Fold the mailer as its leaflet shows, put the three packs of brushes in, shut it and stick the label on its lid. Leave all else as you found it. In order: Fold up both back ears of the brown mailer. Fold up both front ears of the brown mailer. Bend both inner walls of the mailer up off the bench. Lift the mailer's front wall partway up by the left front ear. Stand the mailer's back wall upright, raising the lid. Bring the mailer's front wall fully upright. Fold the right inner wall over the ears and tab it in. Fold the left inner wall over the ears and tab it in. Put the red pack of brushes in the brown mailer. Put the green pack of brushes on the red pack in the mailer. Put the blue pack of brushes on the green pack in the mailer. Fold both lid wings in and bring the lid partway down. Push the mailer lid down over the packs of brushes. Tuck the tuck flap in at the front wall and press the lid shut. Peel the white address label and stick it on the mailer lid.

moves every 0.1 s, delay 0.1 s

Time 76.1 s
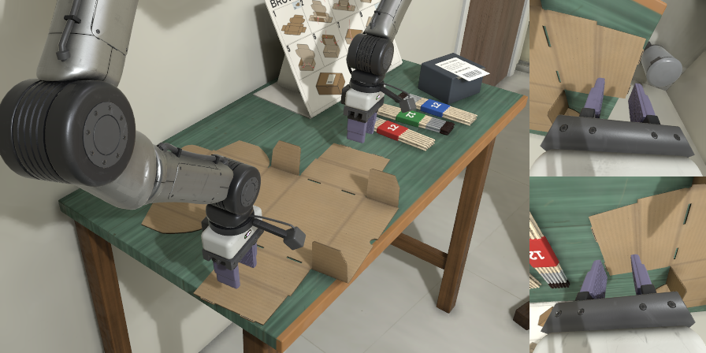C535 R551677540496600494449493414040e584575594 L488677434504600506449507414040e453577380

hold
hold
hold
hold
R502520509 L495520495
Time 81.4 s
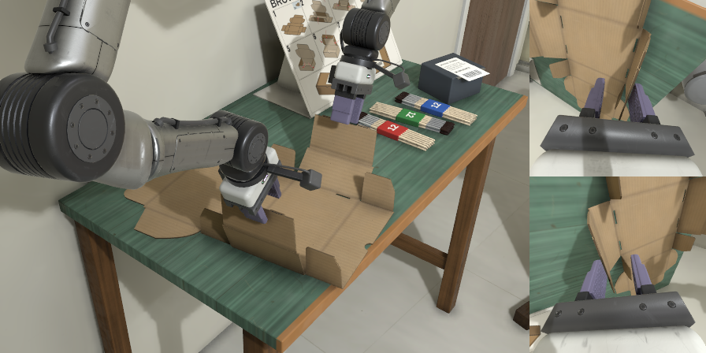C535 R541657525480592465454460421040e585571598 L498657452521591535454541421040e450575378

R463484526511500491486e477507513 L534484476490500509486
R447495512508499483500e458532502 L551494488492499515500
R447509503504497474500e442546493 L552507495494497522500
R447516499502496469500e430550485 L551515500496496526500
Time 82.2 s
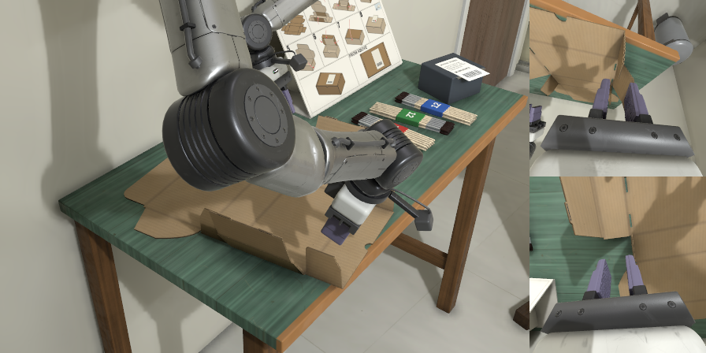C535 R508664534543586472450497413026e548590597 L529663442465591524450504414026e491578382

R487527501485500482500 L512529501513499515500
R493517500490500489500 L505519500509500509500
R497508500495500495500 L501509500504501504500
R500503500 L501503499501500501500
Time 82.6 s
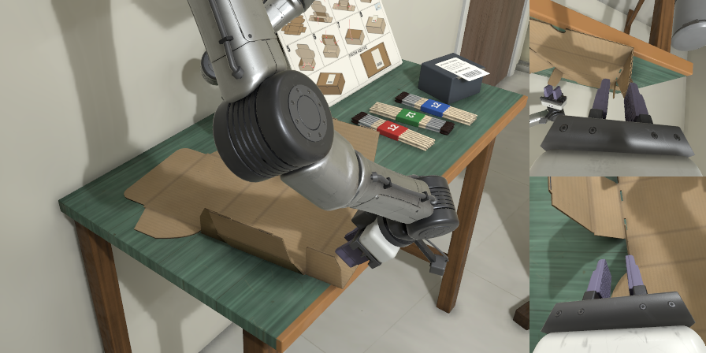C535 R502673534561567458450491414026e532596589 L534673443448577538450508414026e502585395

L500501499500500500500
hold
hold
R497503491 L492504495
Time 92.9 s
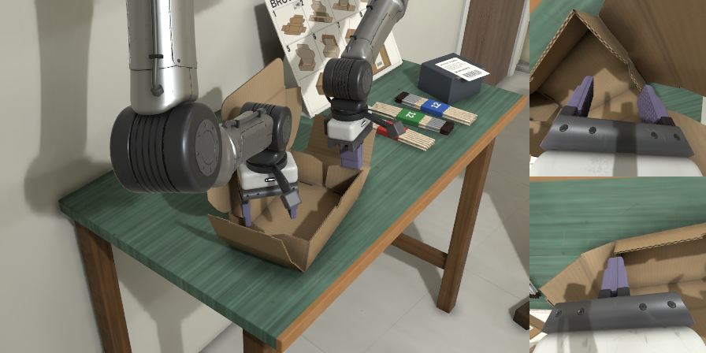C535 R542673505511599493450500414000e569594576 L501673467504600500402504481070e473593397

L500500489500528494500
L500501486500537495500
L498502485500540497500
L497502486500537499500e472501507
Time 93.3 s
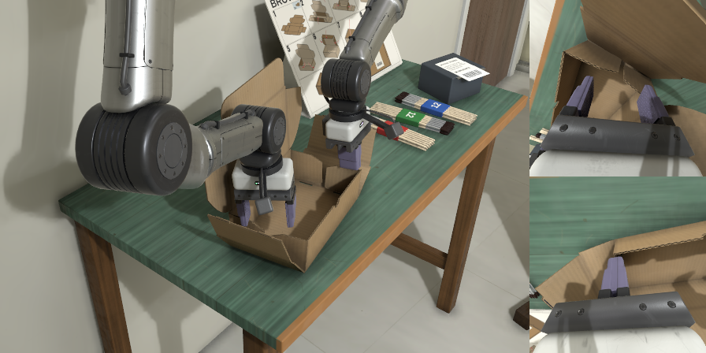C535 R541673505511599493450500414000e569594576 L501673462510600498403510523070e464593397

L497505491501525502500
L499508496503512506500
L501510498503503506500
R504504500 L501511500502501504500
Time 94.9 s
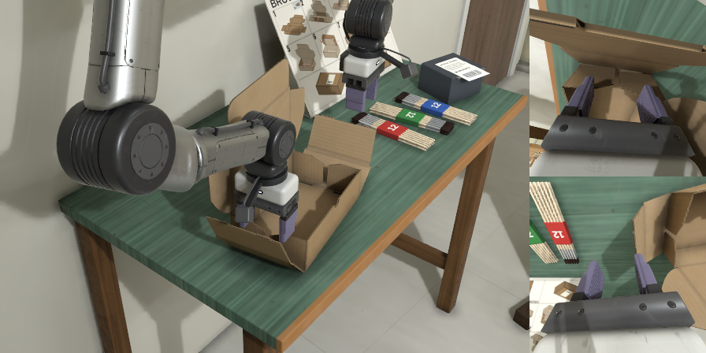C535 R550656540500600500449500414050e579570603 L500674459500600500414500551068e459593398

R503510514
R502505507
hold
hold
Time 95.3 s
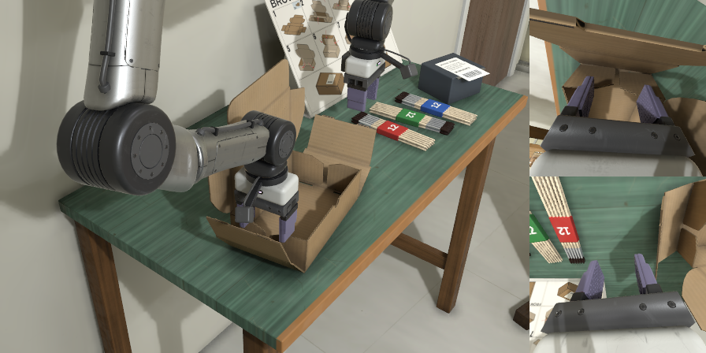C535 R551660546500600500449500414050e580567607 L500674459500600500414500551068e459593398

hold
R496512502500498500500
R491522501500497500500
R487518492
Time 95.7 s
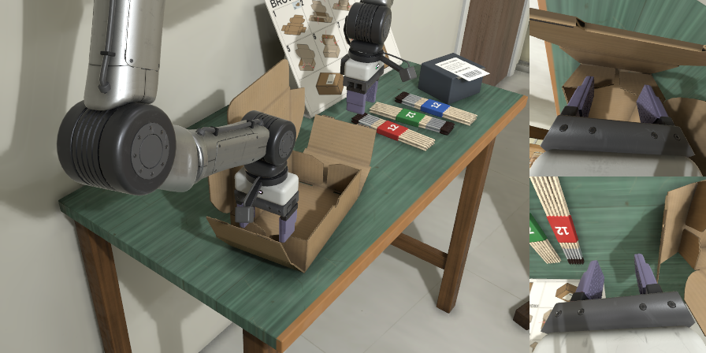C535 R550663546500600500450500413050e579567606 L500674459500600500414500551068e459593398

R486506479
R478490459e488527479
R470479445e485534471
R472482450
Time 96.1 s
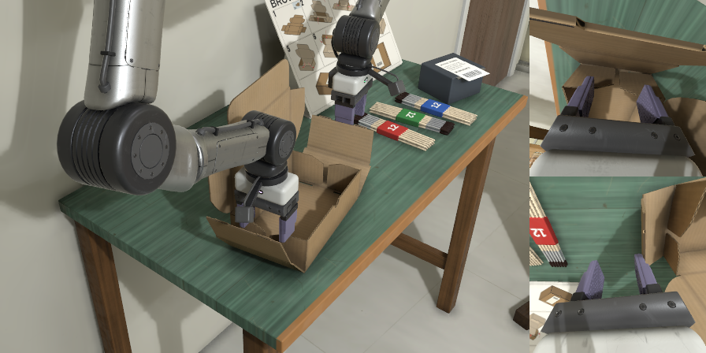C535 R542663534500600500451500413049e575576600 L500674459500600500414500551068e459593398

R481493465
R487503475
R488508477
R489513478
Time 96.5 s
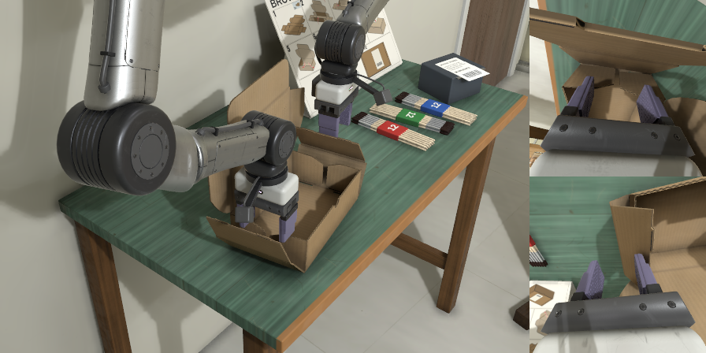C535 R534661520500600500451500413049e570587589 L500674459500600500414500551068e459593398

R490518481e486515481
R492522485
R494525490
R497528495
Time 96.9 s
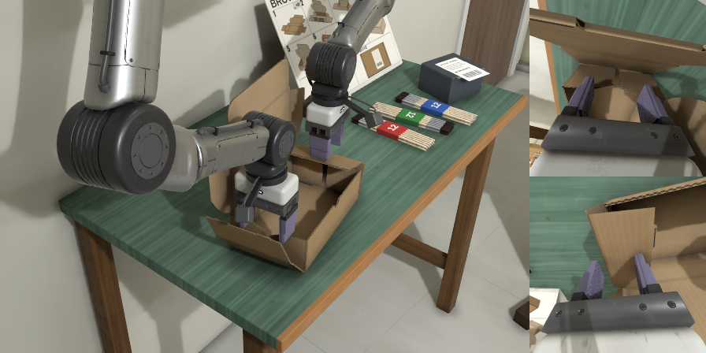C535 R529669511500600500451500413050e565594581 L500674459500600500414500551068e459593398

R499529498
R500533501
R500500499500500500500 L499500499
R499500498 L499500498
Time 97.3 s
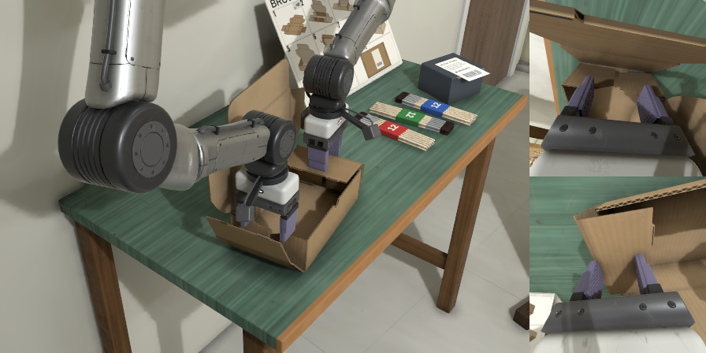C535 R529673510500600501451501413051e564595577 L501674460500600500414500551068e459592398

hold
hold
hold
hold
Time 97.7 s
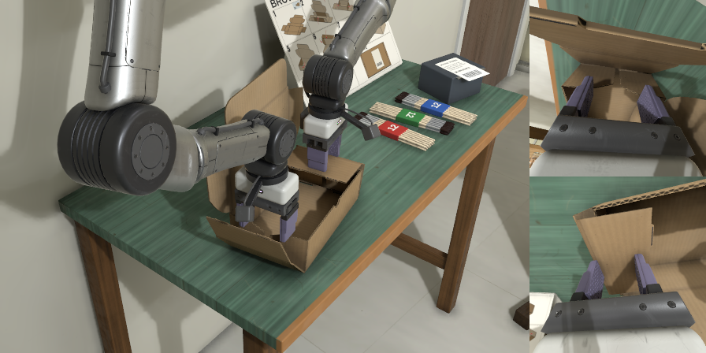C535 R529673510501600501451501413050e564596577 L500674459500600500414500551070e459593398

R501499501499500501500
R501497502498500501524
hold
hold
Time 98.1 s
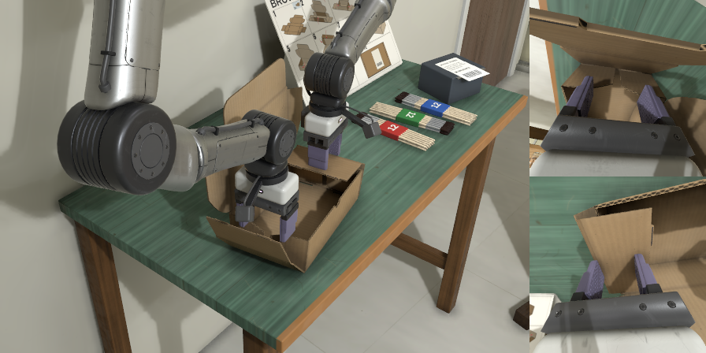C535 R529672510500600499451499413050e565595578 L500674459500600500414500551070e459593398

hold
R500500500
hold
hold
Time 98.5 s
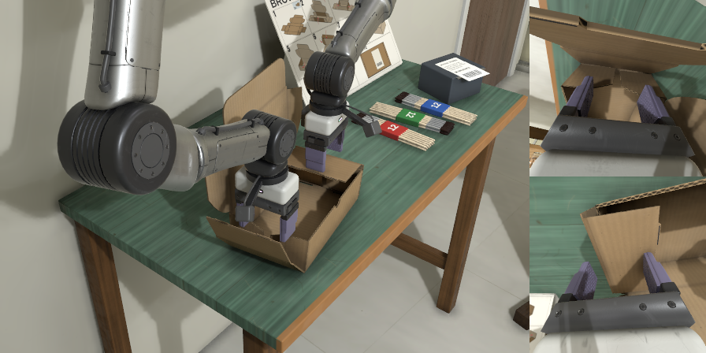C535 R529672511500600499451499413074e565595578 L500674459500600500414500551070e459593398

hold
R500507500
R500513500500499500476
R500514500
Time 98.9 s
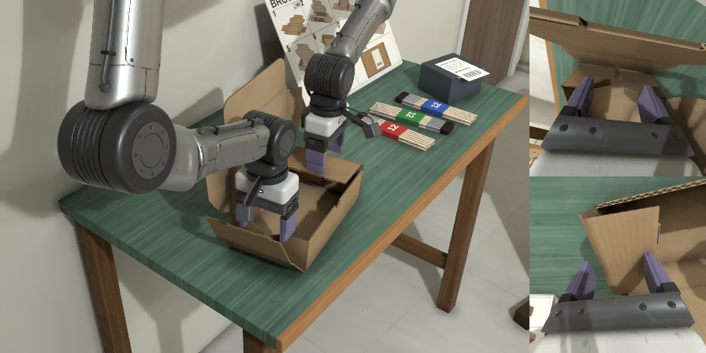C535 R529674511499600499451499413074e565595578 L500674459500600500414500551070e459593398

R500512499
R500513499
R501514502
R502515503e493502496
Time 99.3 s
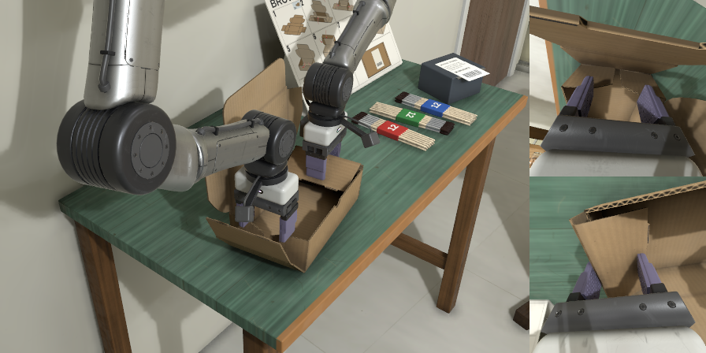C535 R528677509499600498452498412057e564596576 L500674459500600500414500551070e459593398

R501516503
R501516503
R502514503501500499480
R503512504
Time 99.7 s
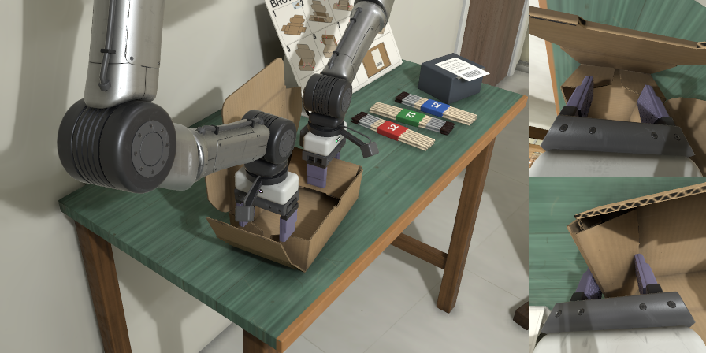C535 R529684510499600499452499412050e562597574 L500674459500600500414500551070e459592398

R503510506501500500460
R503506506501500500461
R503502506500500500462
hold
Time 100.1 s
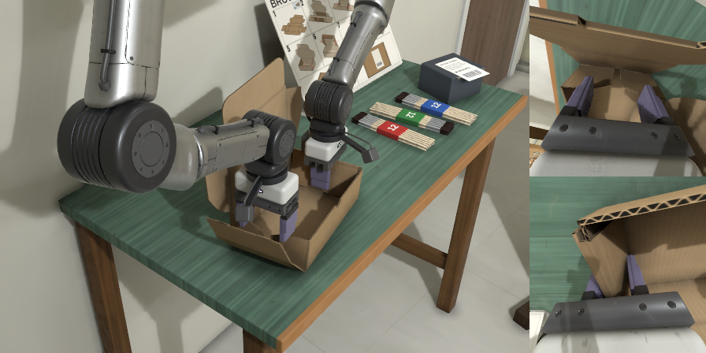C535 R530687512500600499452499412024e561597574 L500674459500600500414500551070e459592398

hold
hold
hold
hold
hold
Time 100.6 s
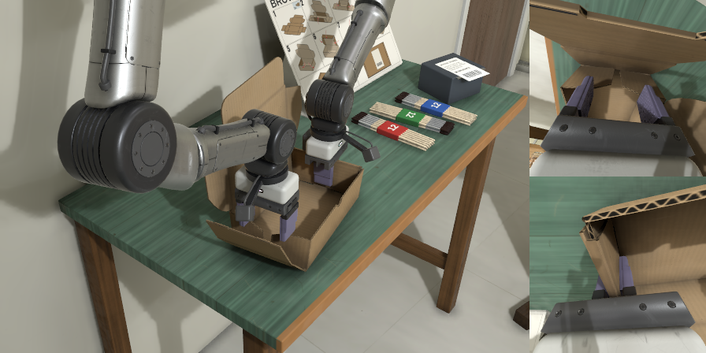C535 R530687513500600500452500412009e562597574 L500674459500600500414500551070e459592398

R500504499499500500507
R500508500
R500510500
R500514500
R500514500
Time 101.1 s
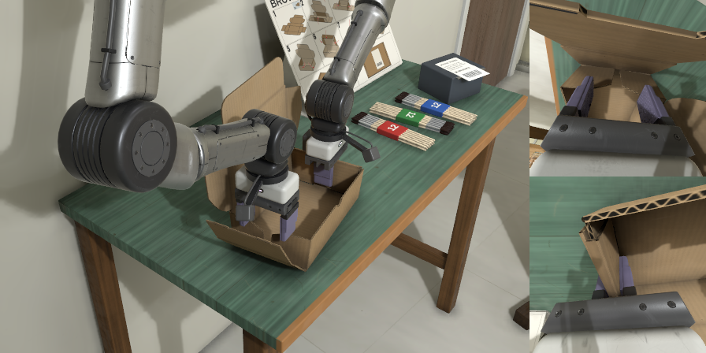C535 R530688513500600500452500412009e562597574 L501673460500600500414500551070e459592398

R500513500500500500500
R500513500
hold
hold
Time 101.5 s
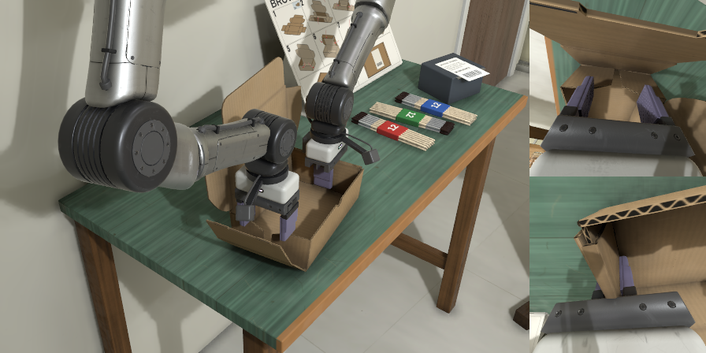C535 R530689513500600500452500412009e561597573 L501674460500600500414500551069e459592398

R500508500500500500505 L500491499500497500500
R500504500 L501480499500492500497
R500503500 L500470498500484500500
L498466496500476500500
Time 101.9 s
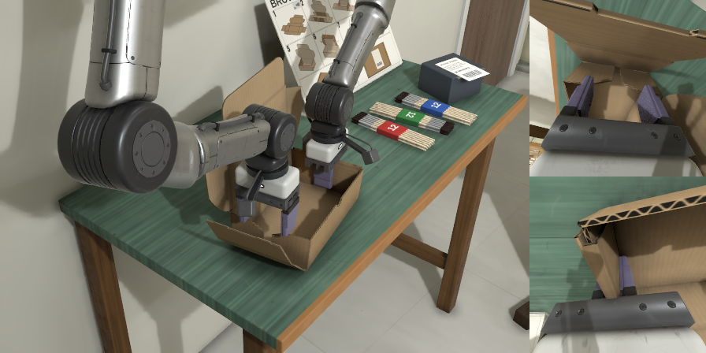C535 R530688513500600500452500412010e562597574 L501670460500600500411500546070e460591396

L497466494500469500500
L496469492500466500500
L493476486500465500500e509482477
L488484478500465500500e504478474
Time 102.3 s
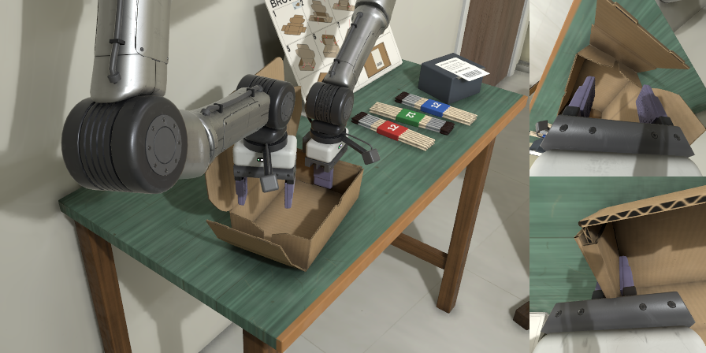C535 R530688513500600500452500412009e562597574 L500656458501600500400501506066e465585387

L483492470500465501500e499473471
L481497464500464501500
L479500461500465500500
L479501461500465500500
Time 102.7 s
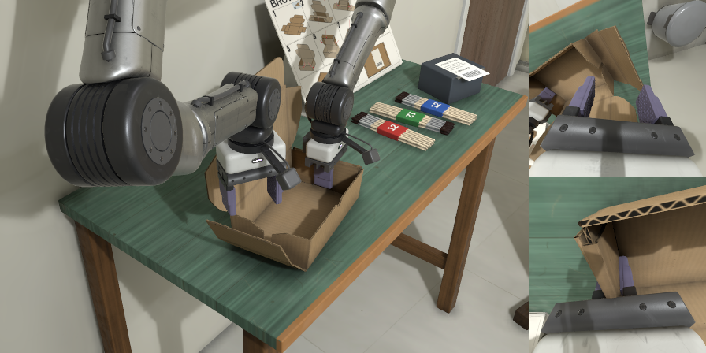C535 R530688513500600500452500412009e562597574 L493651446500600500410500456066e465574376

L479503463500467500500
L482505467500470500500
L486509476500478500500
L493513486500486501500
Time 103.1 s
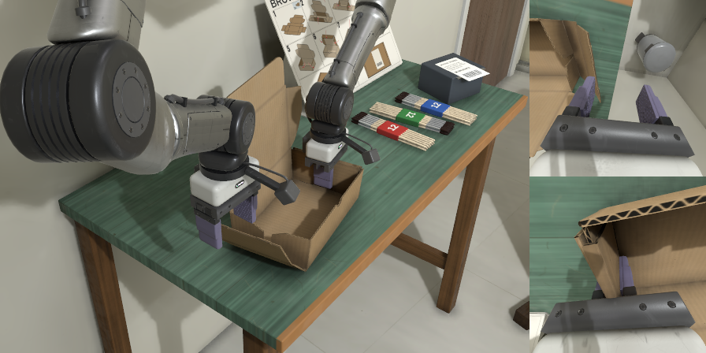C535 R530688513500600500452500412009e562597574 L486652432500600500437501423066e461561366

L498522496
L503528505500498500500e509519511
L508522515
L513509523
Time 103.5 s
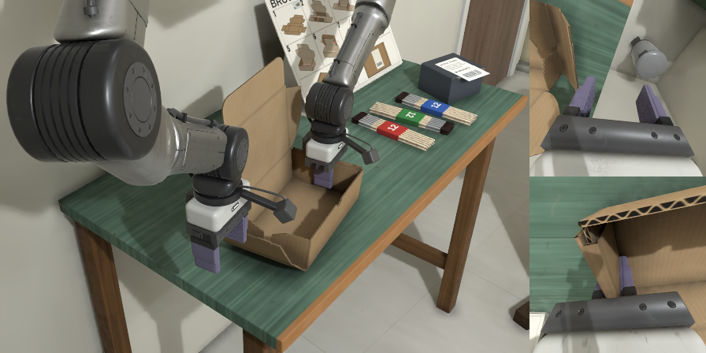C535 R530688513500600500452500412009e562597574 L484661428500600501452500412066e463563367

L519496534
L523489543
L521491540
L517498532e518520520
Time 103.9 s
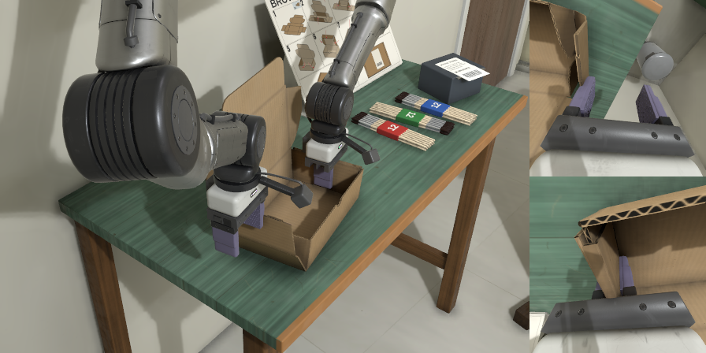C535 R530688513500600500452500412009e562597574 L491661442500600501452501412066e472572374

L513505525
L512510523
L512513521
L511517519
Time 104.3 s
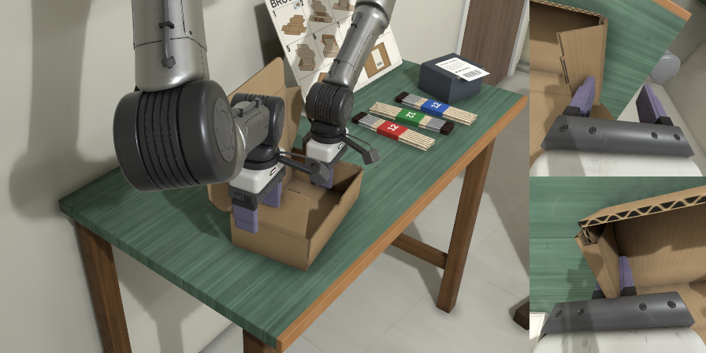C535 R530688513500600500452500412009e562597574 L498662454500600501452501412066e480580382

L509521515
L507523512
L504522507
L503520504500500500485
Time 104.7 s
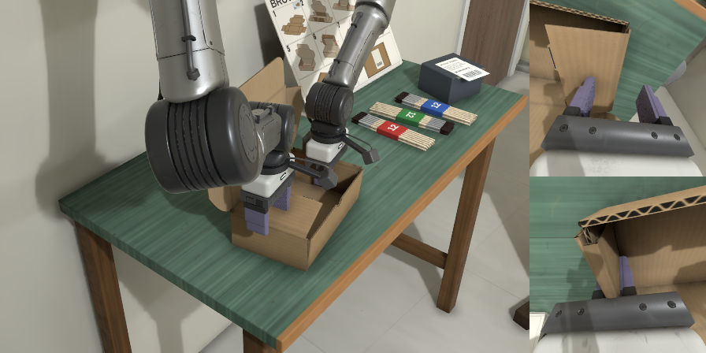C535 R530688513500600500452500412009e562597574 L501670460500600501452500412065e485586390

L501517503
L501515503
L500514502
L501515501e498506508
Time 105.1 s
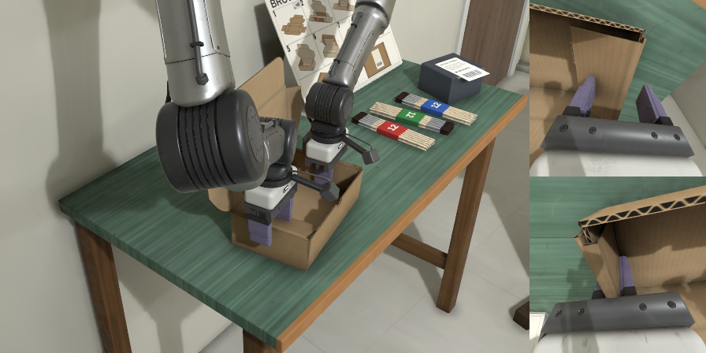C535 R530688513500600500452500412009e562597574 L502677462500600501452501412065e486589394

L500516500
L499517498499500500480
L497515496
L496511493500500500466
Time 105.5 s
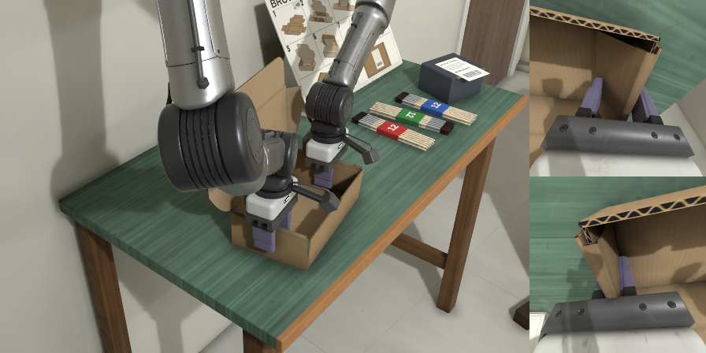C535 R530688513500600500452500412009e562597574 L503684463500600501452501412042e486591397

L496506493
L496504491499500501474
L496504492
hold
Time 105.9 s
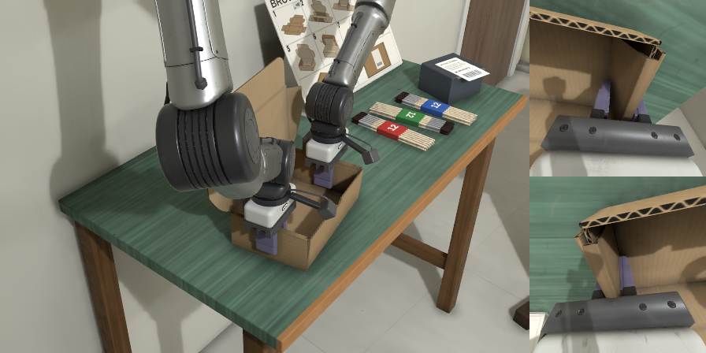C535 R530688513500600500452500412009e562597573 L502686462501600502452503412023e485591397

hold
L496504493497500502504
hold
hold
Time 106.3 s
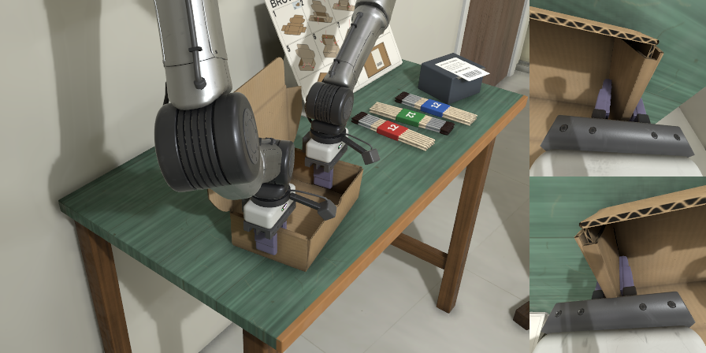C535 R530688513500600500452500412009e562597573 L502686462502600503452503412021e485591397

hold
L496504493497500502490
hold
hold
hold
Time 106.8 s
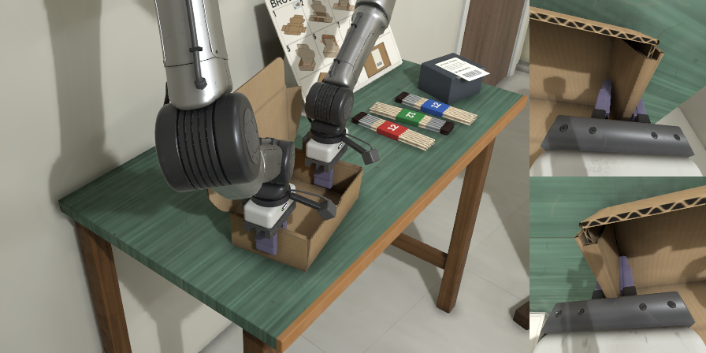C535 R530688513500600500452500412009e562597573 L502686462501600502452503412022e485591397

hold
hold
hold
L496505493497500502504
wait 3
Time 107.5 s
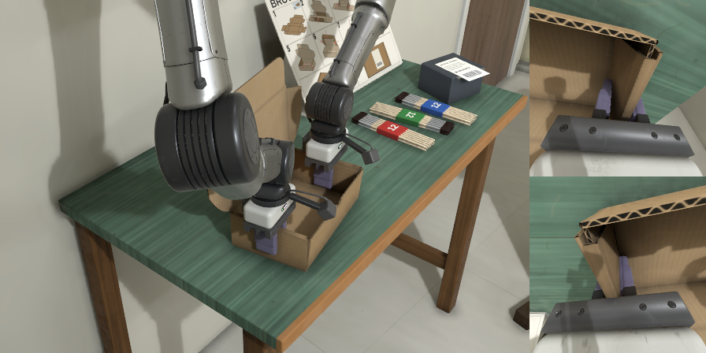C535 R530688513500600500452500412009e562597573 L502686462501600503452503412021e485591397

L497505494497500501490
hold
hold
hold
hold
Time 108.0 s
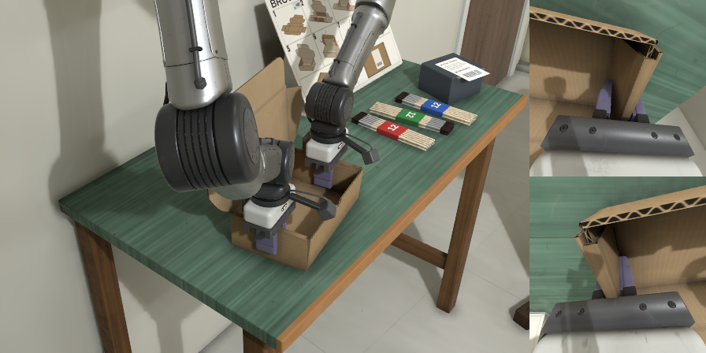C535 R530688513500600500452500412009e562597574 L502686462501600503452503412020e485591397

L497505494
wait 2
L497502494
L497500494
L497498494
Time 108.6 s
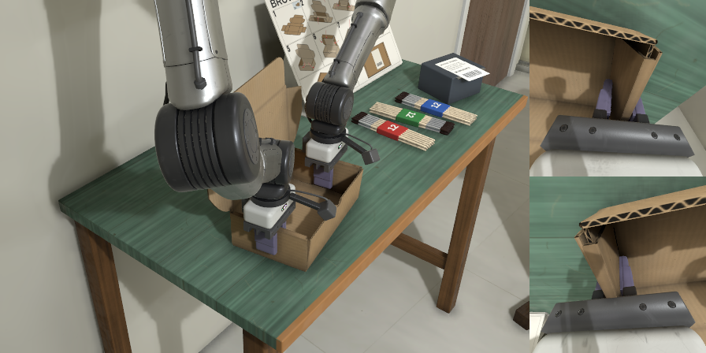C535 R530688513500600500452500412009e562597573 L502686462501600502452503412019e485591396

L498498496498500501491
R501503501500500500500 L498498496498500501492
L498499497498500501492
L499499497499500501492
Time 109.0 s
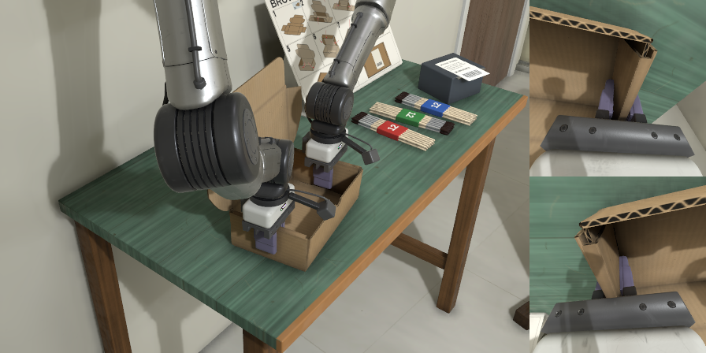C535 R530688512499600499452499412009e562597574 L502685461501600501452502412015e485591396

L499500498499500501493
L500500500499500500495
L500500500500500500495
hold
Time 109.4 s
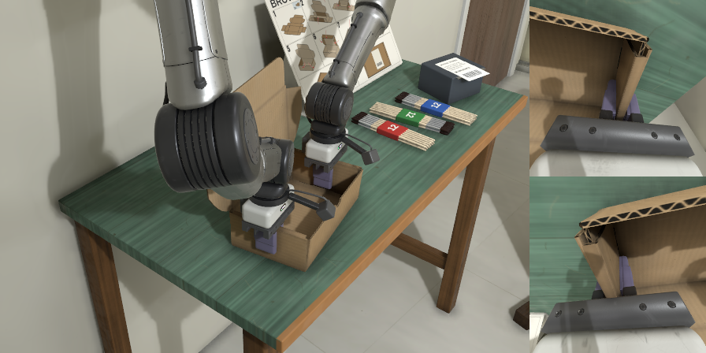C535 R530688512500600499452499412009e562597574 L501685460500600500452500412009e485591396

hold
L500507500500500500507
L500514500
L500517500
L500519500
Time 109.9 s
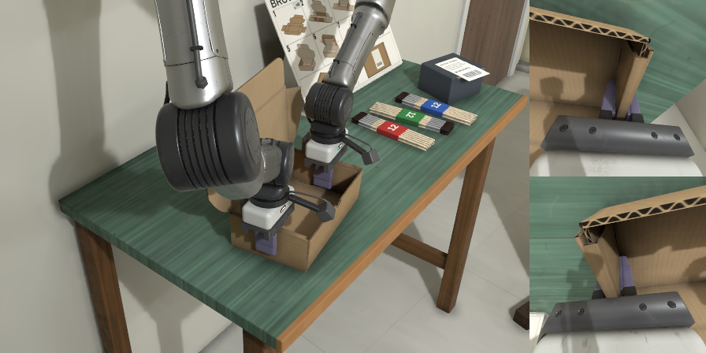C535 R530688512500600499452499412009e562597573 L501687460500600500452500412010e485591397

L500514500
L500513500
hold
hold
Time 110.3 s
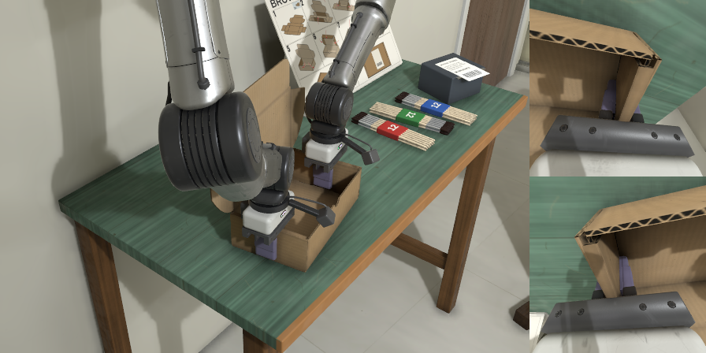C535 R530688512500600499452499412009e562597574 L501689460500600500452499412010e486592398

hold
L500512500
hold
hold
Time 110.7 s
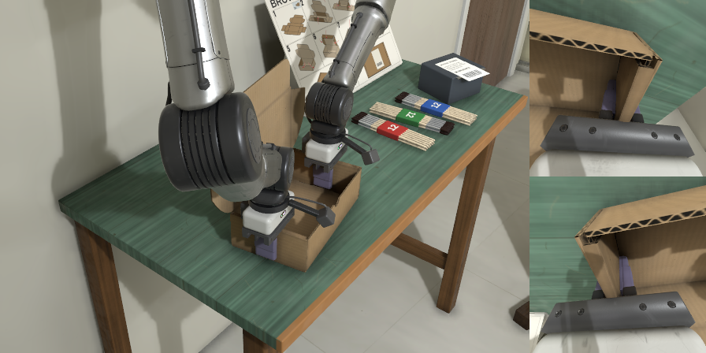C535 R530688512500600499452499412009e562597574 L501689460500600500452499412010e486592398

R501503502500500500513 L500512500501500500513
hold
hold
hold
hold
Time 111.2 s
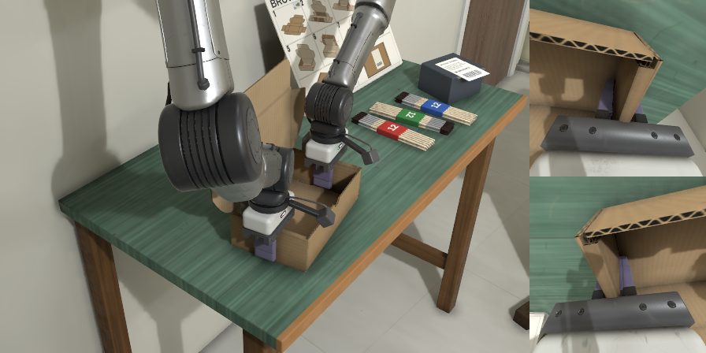C535 R530688512500600499452499412009e562597574 L501689460500600500452500412016e485592398

hold
R501501502e497500503 L499507499
R501488502e500497508 L499490499
R501473502e506493512 L499469499499501500508e495491484
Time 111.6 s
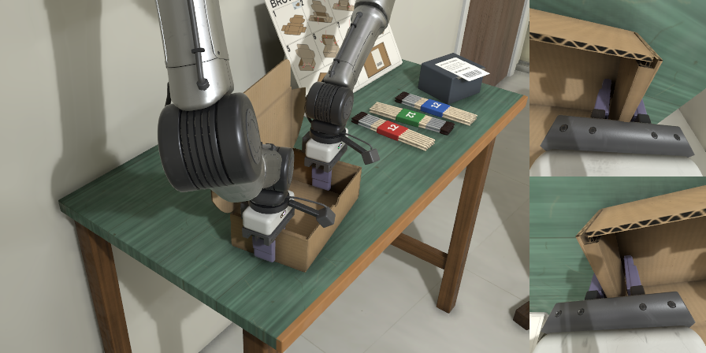C535 R530688512500600499452499412022e561597574 L501688460500600501452501412023e485592398

R502460501e511489515 L500449499500503500500e493484476
R504457503500501500540e513488516 L499444497501508501500e490482474
R512467513500502500540e516484521 L498453495503520501500
R521481525500503500540 L496464493505532501500
